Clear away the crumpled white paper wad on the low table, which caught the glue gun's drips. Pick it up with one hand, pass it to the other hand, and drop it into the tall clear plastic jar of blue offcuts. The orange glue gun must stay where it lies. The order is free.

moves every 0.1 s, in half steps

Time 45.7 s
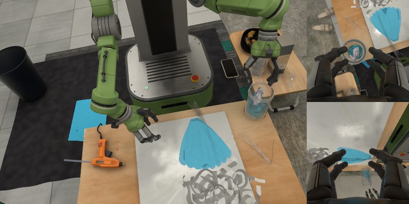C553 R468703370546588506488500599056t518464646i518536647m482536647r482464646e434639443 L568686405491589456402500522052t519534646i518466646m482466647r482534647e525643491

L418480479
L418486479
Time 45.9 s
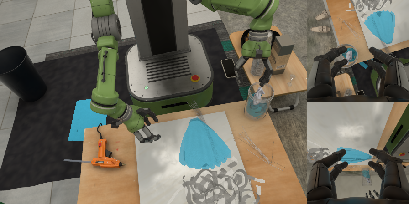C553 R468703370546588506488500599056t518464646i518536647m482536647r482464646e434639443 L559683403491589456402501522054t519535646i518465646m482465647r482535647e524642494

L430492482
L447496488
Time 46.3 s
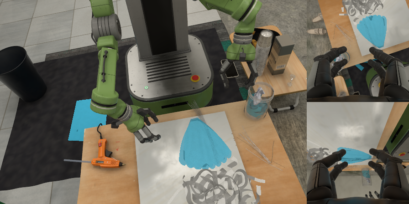C553 R468703370546588506488500599056t518464646i518536647m482536647r482464646e434639443 L547682400491589456402501522054t519535646i518465646m482465647r482535647e525642497

hold
hold
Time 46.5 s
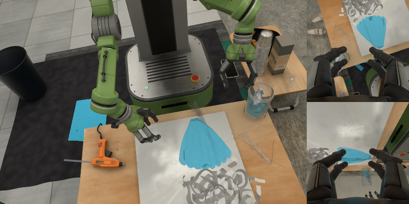C553 R468703370546588506488500599056t518464646i518536647m482536647r482464646e434639443 L547681400490589456402500522054t519535646i518465646m482465647r482535647e526642497

hold
hold
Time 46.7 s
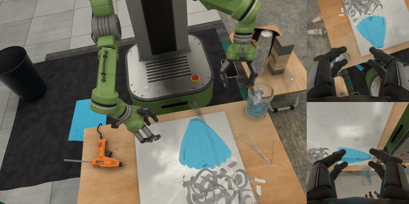C553 R468703370546588506488500599056t518464646i518536647m482536647r482464646e434639443 L547681400490589456402500522054t519535646i518465646m482465647r482535647e525642497

hold
hold
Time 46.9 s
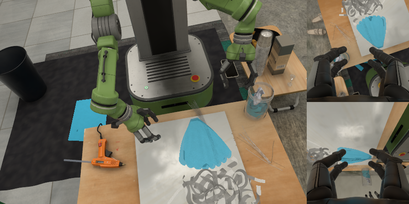C553 R468703370546588506488500599056t518464646i518536647m482536647r482464646e434639443 L547681400490589456402500522054t519535646i518465646m482465647r482535647e525642497

hold
hold
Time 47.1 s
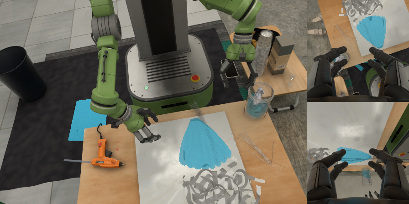C553 R468703370546588506488500599056t518464646i518536647m482536647r482464646e434639443 L547681400490589456402500522054t519535646i518465646m482465647r482535647e525642497

hold
hold
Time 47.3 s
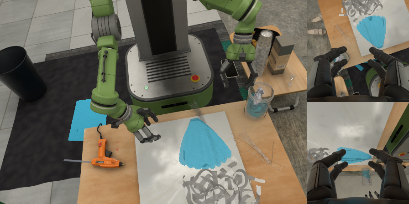C553 R468703370546588506488500599056t518464646i518536647m482536647r482464646e434639443 L547681400490589456402500522054t519535646i518465646m482465647r482535647e525642497

done
